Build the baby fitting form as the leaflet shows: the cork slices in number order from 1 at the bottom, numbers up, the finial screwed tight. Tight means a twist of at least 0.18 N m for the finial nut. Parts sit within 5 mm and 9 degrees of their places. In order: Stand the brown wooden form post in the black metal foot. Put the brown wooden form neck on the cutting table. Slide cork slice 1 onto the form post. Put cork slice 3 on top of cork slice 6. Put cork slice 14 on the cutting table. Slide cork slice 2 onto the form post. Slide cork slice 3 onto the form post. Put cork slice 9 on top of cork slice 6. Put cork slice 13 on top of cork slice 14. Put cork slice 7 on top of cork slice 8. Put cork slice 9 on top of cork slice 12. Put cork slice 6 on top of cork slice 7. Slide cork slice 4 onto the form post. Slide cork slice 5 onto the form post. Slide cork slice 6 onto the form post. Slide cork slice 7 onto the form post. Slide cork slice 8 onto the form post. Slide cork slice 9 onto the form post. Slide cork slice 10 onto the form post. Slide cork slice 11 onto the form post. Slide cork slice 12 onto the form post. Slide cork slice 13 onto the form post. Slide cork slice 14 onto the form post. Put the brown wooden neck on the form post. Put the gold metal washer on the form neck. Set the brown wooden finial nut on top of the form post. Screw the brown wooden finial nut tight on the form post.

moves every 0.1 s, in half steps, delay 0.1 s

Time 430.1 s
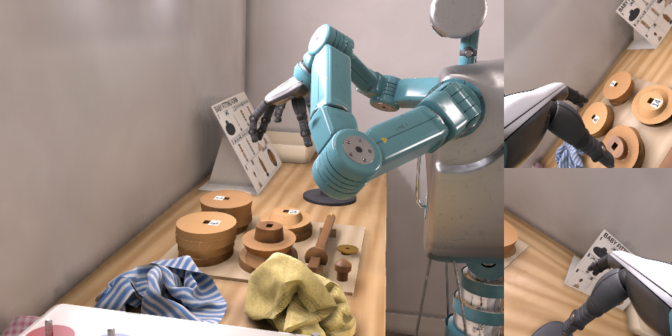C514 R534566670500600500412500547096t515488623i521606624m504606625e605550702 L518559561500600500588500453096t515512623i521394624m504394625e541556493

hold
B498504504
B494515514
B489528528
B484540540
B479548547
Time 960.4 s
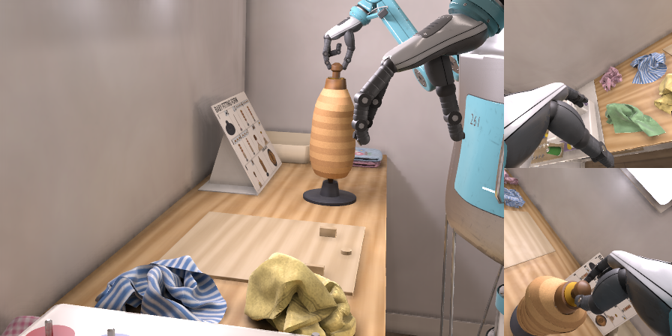C514 R563528681500600500400500498013t515527624i517568625m506543564e622527647 L547530424500600500599500513096t515512623i521394624m504394625e612524383

R500502500500514500500
R500502500500514500500
R500502500500514500500
R499502502500514500500t506526491m500501500
R499502502500516500500
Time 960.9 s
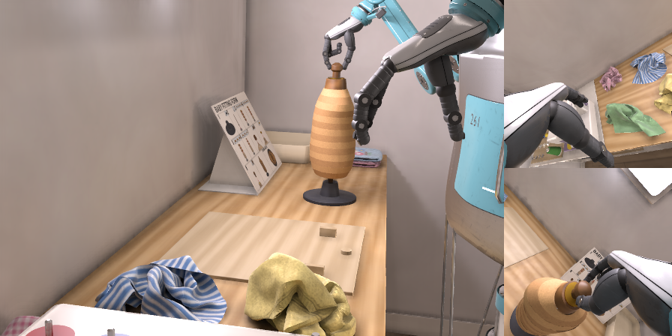C514 R563528681500600500401500511014t513528624i517568625m506544563e623529647 L548530424500600500599500513096t515512623i521394624m504394625e612524383

R500502500498516499500
R500502500498514499500t508527491
R500502500500514500500
R500502500500514500500
R499502502500514500500t510527490
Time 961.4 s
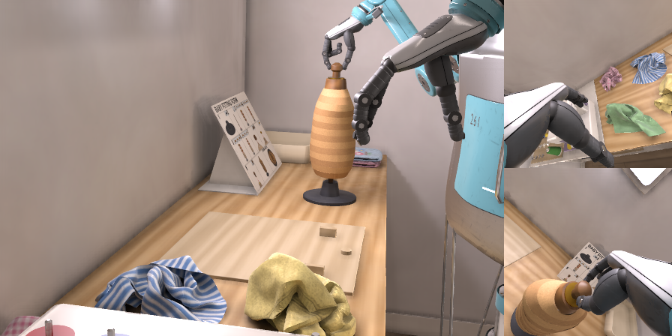C514 R563528681500600500403500524014t512528624i518568625m506545563e624530647 L547530424500600500599500513096t515512623i521394624m504394625e612524383

R499502502500512500500
R500502500500508500500
R500502500500506500500
R500502500500506500500t511527490
R500502500500506500500
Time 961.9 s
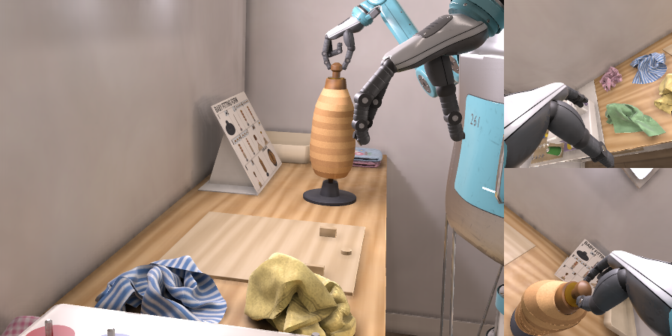C514 R562528681500600500405500531014t512528624i518568625m506545563e625531646 L548530424500600500599500513096t515512623i521394624m504394625e612524383

R499502502500506500500
R499502502500506500500
R500502500500506500500
R500502500500506500500t512527490
R500502500501506498500
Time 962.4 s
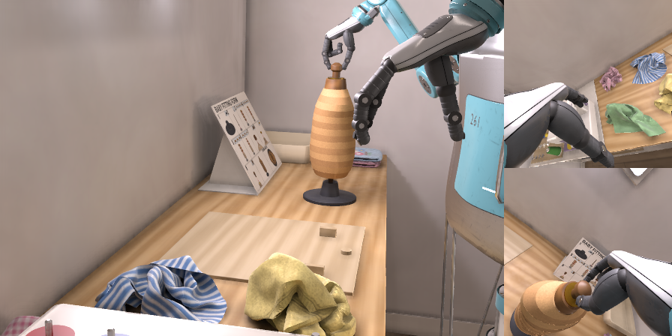C514 R562528681500600500406500535014t513528624i518568625m506545563e625531646 L548530424500600500599500513096t515512623i521394624m504394625e612524383

R499502502501506498500
R500502500500506500500
R500502500500510500500
R500502500500514500500
R499502502500512500500
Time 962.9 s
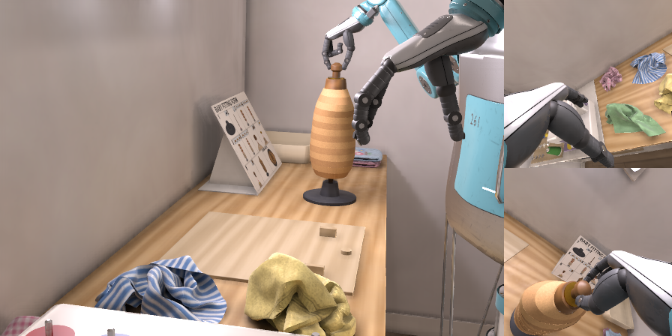C514 R563528681500600500409500541014t514527624i518568625m506545563e625531646 L548530424500600500599500513096t515512623i521394624m504394625e612524383

R499502502500508500500t512527490
R500502500500506500500
R500500500500500500500
Rt513528490
hold
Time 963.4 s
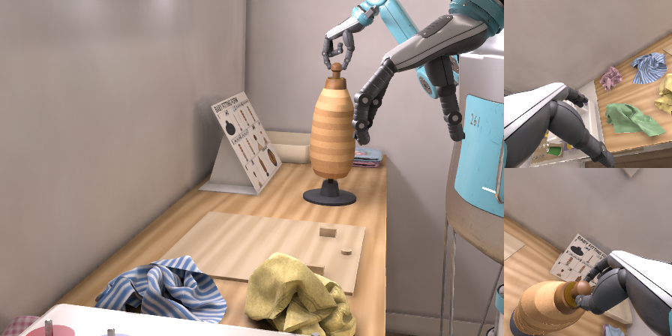C514 R563528681500600500410500544014t514527624i518568625m506545563e625532646 L548530424500600500599500513096t515512623i521394624m504394625e612524383

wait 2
Rt511526491
Rt506513497i500488497
Rt500499500i500501500
hold
Rt500499500i500502500
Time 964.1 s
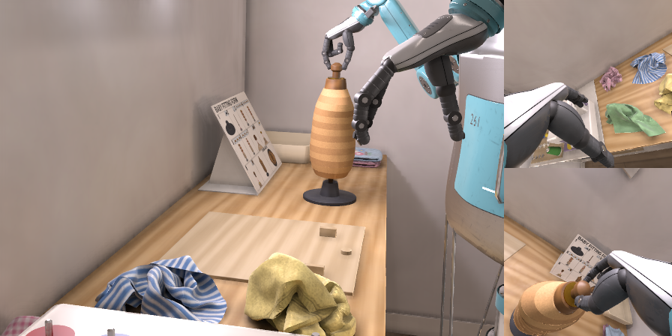C514 R562528681500600500410500544017t514526624i518569625m506545563e625531646 L547530424500600500599500513096t515512623i521394624m504394625e612524383

Rt501499500i500502500
Rt501497500i500503500
Rt501488500i499510500m500499505
Rt500486500i498513500m500498507
Rt500489500i498509500m500498507
Rt500495500i498503500m500500506
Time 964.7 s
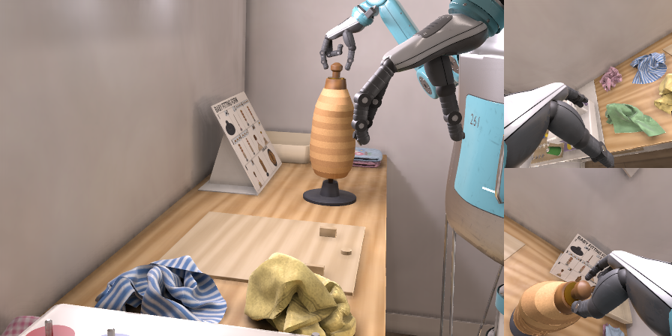C514 R562528681500600500410500544034t515514624i517581625m506544568e625532646 L547530424500600500599500513096t515512623i521394624m504394625e612524383

Rm500500505
hold
hold
hold
R501484494
R501458483
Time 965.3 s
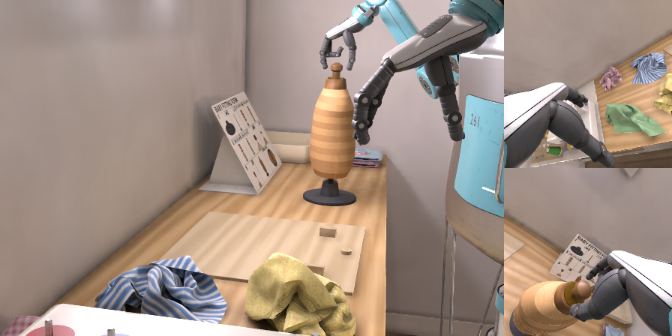C514 R562528681500600500410500544037t515511624i515582625m506543574e625532646 L547530424500600500599500513096t515512623i521394624m504394625e612524383

R497456457e495478507
R491472426e521480503
R476486411e514484502
R453488414e493476506
R436488421e468474508
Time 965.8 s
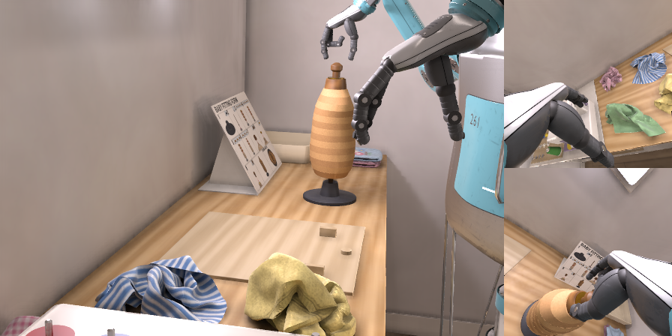C514 R560520667500600501410500544037t515511624i515582625m506543574e626527647 L548530424500600500599500513096t515512623i521394624m504394625e612524383

R430488425e459466508
R436486432
R447488442
R465492460
hold
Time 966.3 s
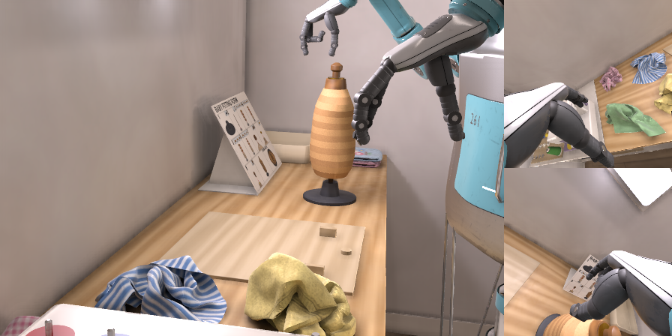C514 R544516648500600500410500544037t515511624i515582625m506543574e617518649 L547530424500600500599500513096t515512623i521394624m504394625e612524383

hold
hold
R500500500
hold
hold
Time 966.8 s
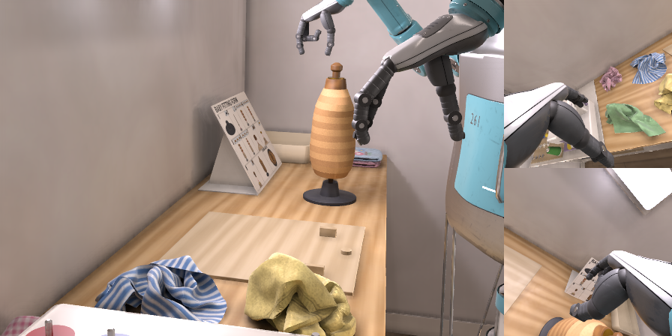C514 R542516646500600500410500544037t515511624i515582625m506543574e615517649 L548530424500600500599500513096t515512623i521394624m504394625e612524383

hold
hold
hold
hold
hold
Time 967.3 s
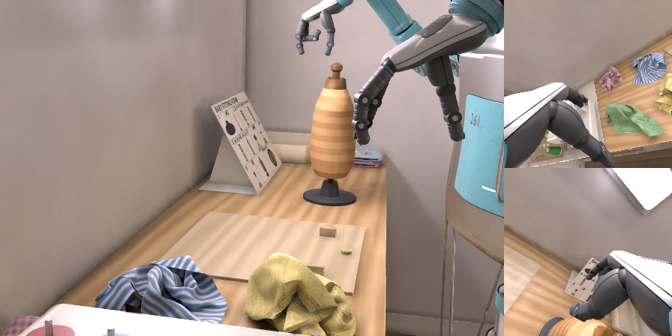C514 R542516646500600500410500544037t515511624i515582625m506543574e615517649 L547530424500600500599500513096t515512623i521394624m504394625e612524383

done
